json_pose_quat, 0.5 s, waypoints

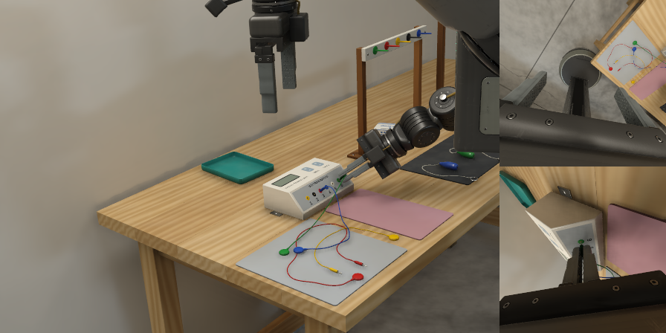R 383 -494 52, 82 15 -56, -57 29 -77, 4. L 382 62 427, 0 0 -100, 0 -100 0, 110. Camera 127 1011 713, 29 -88 -38, -96 -28 -8
{"right": {"position": [0.383, -0.494, 0.052], "rotation": [0.414, -0.553, 0.688, -0.225], "gripper": 0.004}, "left": {"position": [0.382, 0.062, 0.427], "rotation": [0.000, -1.000, -0.001, 0.000], "gripper": 0.110}}

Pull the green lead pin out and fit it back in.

{"right": {"position": [0.385, -0.495, 0.050], "rotation": [0.415, -0.551, 0.689, -0.222], "gripper": 0.000}, "left": {"position": [0.382, 0.061, 0.427]}}
